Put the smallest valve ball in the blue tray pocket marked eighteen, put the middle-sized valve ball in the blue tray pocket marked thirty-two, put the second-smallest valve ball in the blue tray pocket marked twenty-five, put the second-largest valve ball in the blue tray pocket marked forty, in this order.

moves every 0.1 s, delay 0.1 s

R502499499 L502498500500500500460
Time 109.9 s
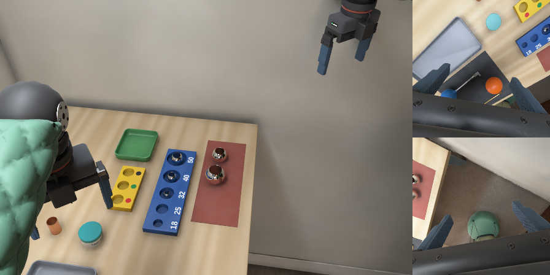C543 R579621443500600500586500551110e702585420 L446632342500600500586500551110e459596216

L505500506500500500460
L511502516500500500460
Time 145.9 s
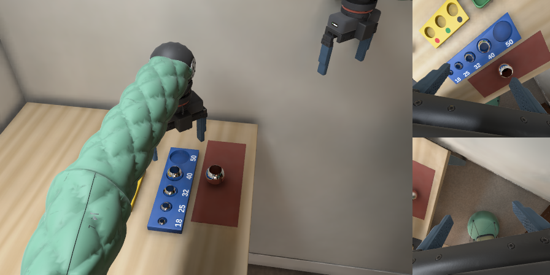C543 R579621444500600500586500551110e702585420 L483652404500600500585500553110e469590278

hold
hold
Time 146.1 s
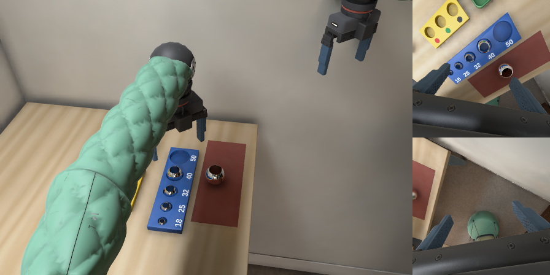C543 R579621444500600500586500551110e702585420 L483653405500600500585500553110e469590278

hold
hold
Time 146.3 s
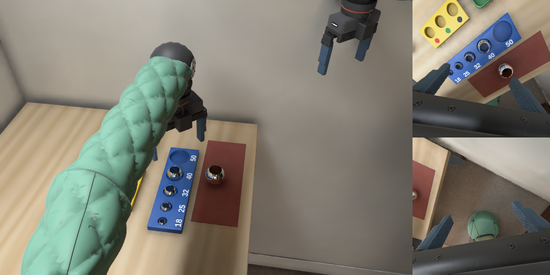C543 R579621444500600500586500551110e702585420 L483653405500600500585500553110e469590278

done
